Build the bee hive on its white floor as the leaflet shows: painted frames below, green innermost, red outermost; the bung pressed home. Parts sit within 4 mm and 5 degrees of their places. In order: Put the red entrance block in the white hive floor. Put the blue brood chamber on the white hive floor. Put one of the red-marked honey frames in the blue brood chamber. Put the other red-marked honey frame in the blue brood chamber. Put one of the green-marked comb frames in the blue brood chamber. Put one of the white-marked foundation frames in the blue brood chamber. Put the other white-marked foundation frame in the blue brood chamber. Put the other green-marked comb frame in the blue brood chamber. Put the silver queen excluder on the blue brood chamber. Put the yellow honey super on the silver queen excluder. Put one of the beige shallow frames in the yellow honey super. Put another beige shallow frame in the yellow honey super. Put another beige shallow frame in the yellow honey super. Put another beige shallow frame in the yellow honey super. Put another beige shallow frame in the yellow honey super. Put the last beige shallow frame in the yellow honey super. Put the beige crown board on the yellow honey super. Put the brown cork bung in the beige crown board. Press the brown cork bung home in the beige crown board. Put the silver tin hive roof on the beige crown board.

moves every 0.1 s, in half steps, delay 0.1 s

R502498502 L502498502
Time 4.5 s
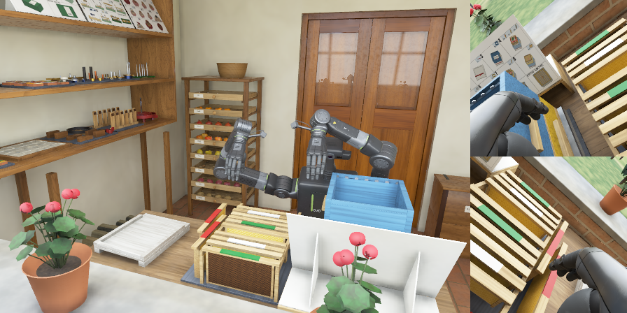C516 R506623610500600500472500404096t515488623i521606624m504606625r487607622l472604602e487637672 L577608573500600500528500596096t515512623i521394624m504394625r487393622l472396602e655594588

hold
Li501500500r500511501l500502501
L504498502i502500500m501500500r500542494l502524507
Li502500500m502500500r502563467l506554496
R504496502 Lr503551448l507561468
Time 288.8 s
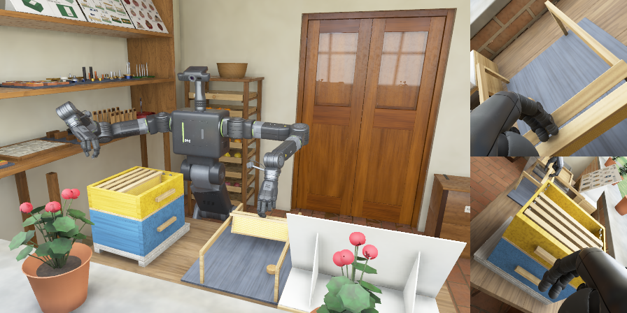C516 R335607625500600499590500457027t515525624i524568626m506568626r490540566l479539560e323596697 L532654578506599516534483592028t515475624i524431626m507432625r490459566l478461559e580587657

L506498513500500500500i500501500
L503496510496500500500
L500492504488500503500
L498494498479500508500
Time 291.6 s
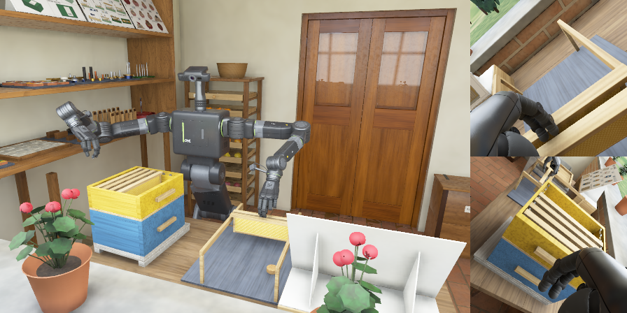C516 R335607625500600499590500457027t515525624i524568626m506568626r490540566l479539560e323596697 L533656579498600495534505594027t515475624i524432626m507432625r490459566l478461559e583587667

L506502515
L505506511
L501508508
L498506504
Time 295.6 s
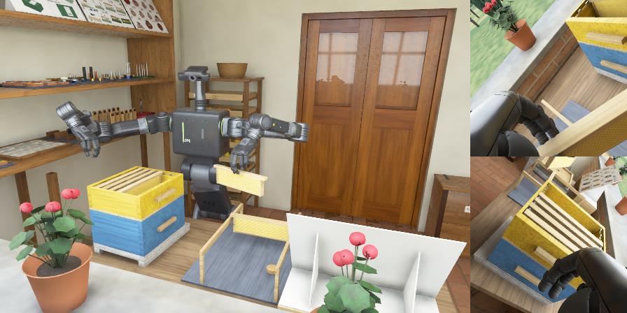C516 R335607625500600499590500457027t515525624i524568626m506568626r490540566l479539560e323596697 L500606581497600496572505570016t514469624i523438626m505438625r490457556l478458551e574582645

L400436501500538500500e441464424
L398450501500540500500e436468427
L396462502500540502500
L394480502500540502500
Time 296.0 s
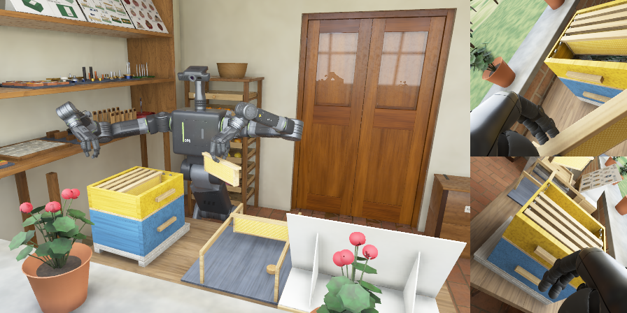C516 R335607625500600499590500457027t515525624i524568626m506568626r490540566l479539560e323596697 L480596580496600497587505549016t514469624i523438626m505438625r490457556l478458551e562575631

L392490502500542502500
L392498502500542500500
L392498502498542500500
L390498502498542500500e402488447
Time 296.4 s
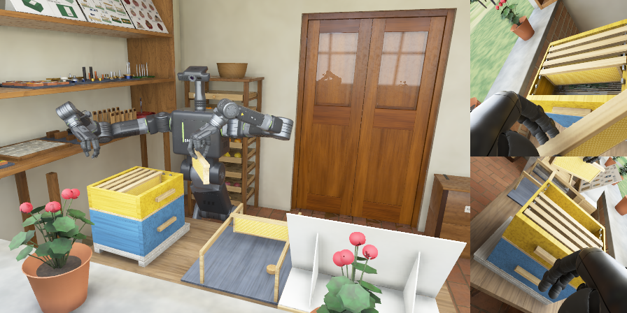C516 R335607625500600499590500457027t515525624i524568626m506568626r490540566l479539560e323596697 L459594580495600499597505523016t514469624i523438626m505438625r490457556l478458551e546573619

L392496502500542502500e398492453
L390498502500542502500t502473490m500512495e386490456
L389498500500544502500
L391498500498544500500
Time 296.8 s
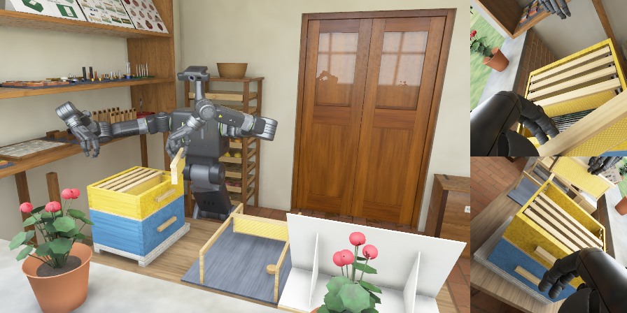C516 R334607625500600499590500457027t515525624i524568626m506568626r490540566l479539560e323596697 L438594579495600501600505495016t514469624i523438626m505438625r490457556l478458551e525572610

L394498502498542500500
L404504503498538500500
L420516503500532500500
L444532502500522500500
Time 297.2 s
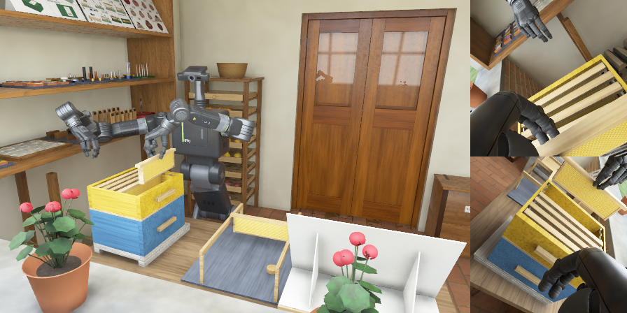C516 R334607625500600499590500457027t515525624i524568626m506568626r490540566l479539560e323596697 L417595579496600502595505468016t513469624i523439626m505438625r490457556l478458551e501572607

L466550502500514502500e458520501
L488564499
L500568500
L506564499
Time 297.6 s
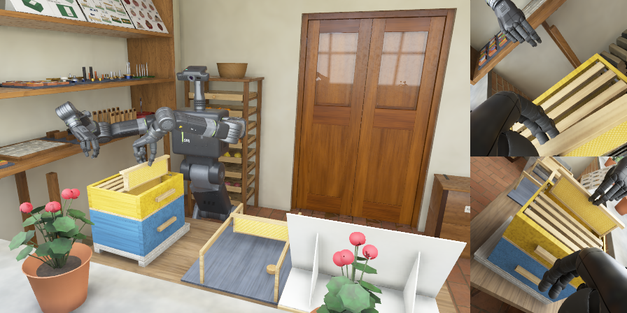C516 R334607625500600499590500457027t515525624i524568626m506568626r490540566l479539560e323596697 L410605579495600502591505459016t513469624i523439625m505438625r490457556l478458551e496577607

L504554502t505473490
L502536502
L502522504
L502508502
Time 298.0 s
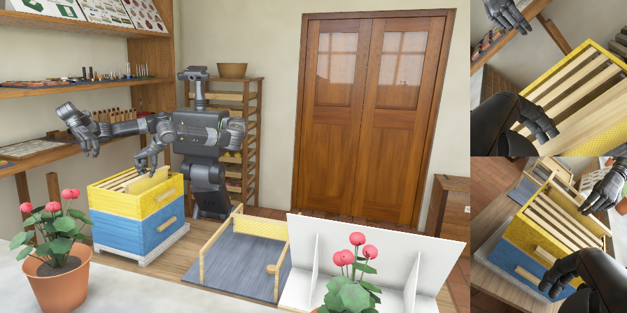C516 R334607625500600499590500457027t515525624i524568626m506568626r490540566l479539560e323596697 L411615579495600502591505460016t514470624i523439626m505438625r490457556l478458551e498582606

hold
hold
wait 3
L506496503
hold
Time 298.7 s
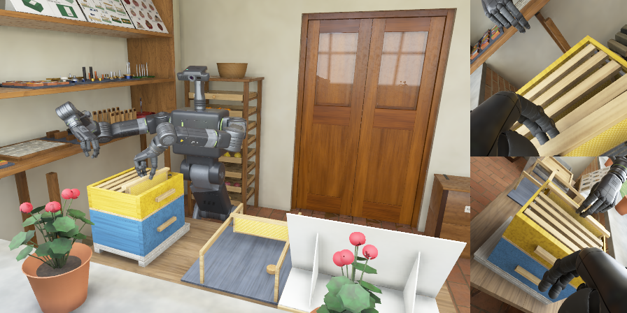C516 R334607625500600499590500457027t515525624i524568626m506568626r490540566l479539560e323596697 L411616579495600502591505460016t514470624i523439626m505438625r490457556l478458551e498583606

L506496501
hold
hold
hold
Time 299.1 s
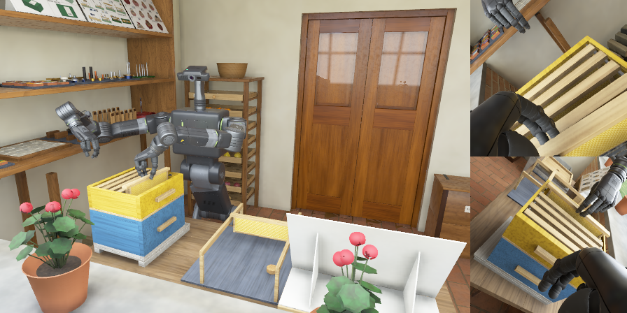C516 R334607625500600499590500457027t515525624i524568626m506568626r490540566l479539560e323596697 L411616579495600502591505460016t514470624i523439626m505438625r490457556l478458551e498583606

L502500504
L502504504
L504510504500498500500
L505514506
L503516506502498500500
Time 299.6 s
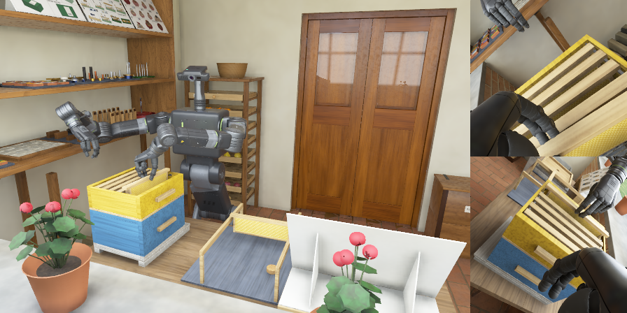C516 R334607625500600499590500457027t515525624i524568626m506568626r490540566l479539560e323596697 L411618579495600502592505460016t514470624i523439626m505438625r490457556l478458551e499584606

L502516504
L502512502
L502508502
L502504502
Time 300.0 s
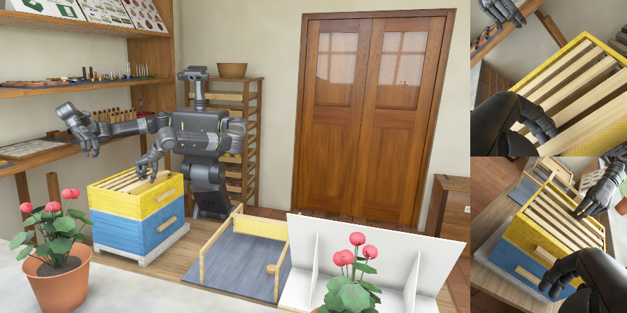C516 R334607625500600499590500457027t515525624i524568626m506568626r490540566l479539560e323596697 L411621580495600503592506461016t514470624i523439626m505438625r490457556l478458551e499586606

L504500502
hold
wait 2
L502498502t502486496i499508497m500506498
L502500502t500501500i500501500m500501500
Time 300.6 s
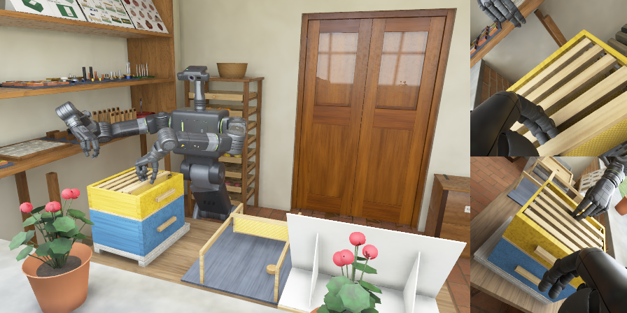C516 R334607625500600499590500457027t515525624i524568626m506568626r490540566l479539560e323596697 L411621580495600503592506461016t514470624i523439626m505438625r490457556l478458551e499586606

Li500499500m500499500
L502496502t500501500i500498500m500498500
L502492502t500501500i500497500m500497500
Re502502498 L502488502t500502500i500497500m500497500e498488500
